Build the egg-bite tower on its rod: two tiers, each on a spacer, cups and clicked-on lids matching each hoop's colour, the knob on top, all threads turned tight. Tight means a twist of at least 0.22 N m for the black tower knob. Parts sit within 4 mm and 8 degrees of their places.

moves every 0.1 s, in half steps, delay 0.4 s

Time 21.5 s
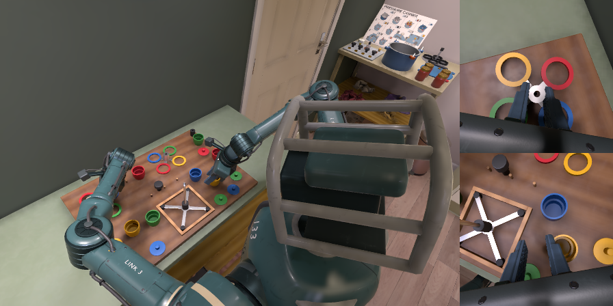C545 R498693410456589510522500598028e586614432 L406700380452586487473500596021e441636315

R473512599497534493500 L544470500498536499500
R463514589496532495500e440504498 L546470498498538499500
R458516579498530496500e436508496 L543468499500538500500
R466512557500522497500 L544470500500538500500
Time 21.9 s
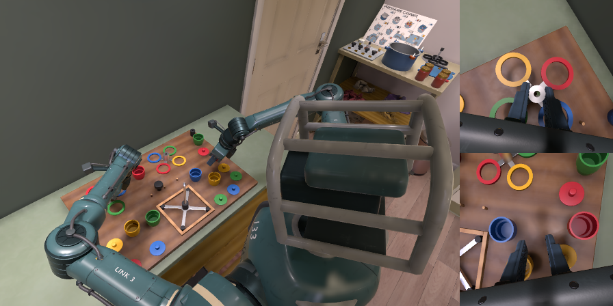C545 R500693433465592517545500589028e589616432 L414692380450586498495500600021e437630307

R480510535500514497500 L546470498498536499500
R491504516500506500500 L546470498498536499500
L546468498500538500500
L546468498500538500500
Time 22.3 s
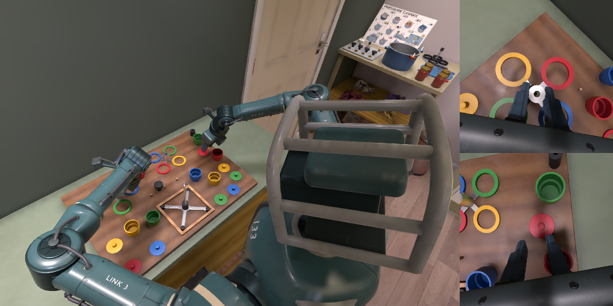C545 R493696452473594522565500576028e578618432 L424685379451586512523500597021e434626301

L546470498500538500500
L546470501500538500500
L544470500500536500500
L546470498498536499500
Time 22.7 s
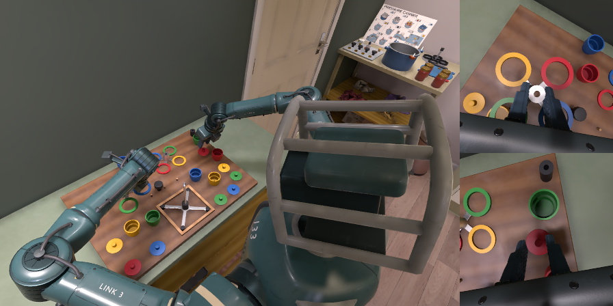C545 R491697457476594524570500572028e574619432 L433678379456586525549500587021e433623295

L546470498498538499500
L547472499500538500500
L548476498500536500500
L550480499500536500500
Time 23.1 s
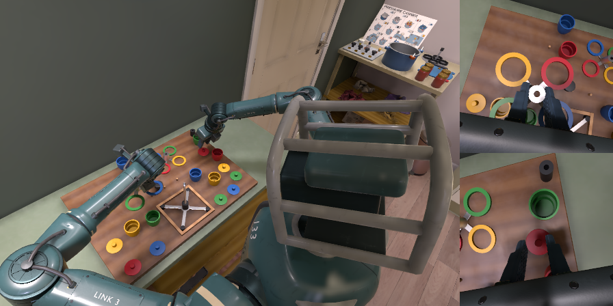C545 R491697457475594524570500572028e574619432 L443671379465586536571500570021e432620291

L550482499500538500500
L551486497500538500500
L554492497498538499500e501492498
L554498497498538499500
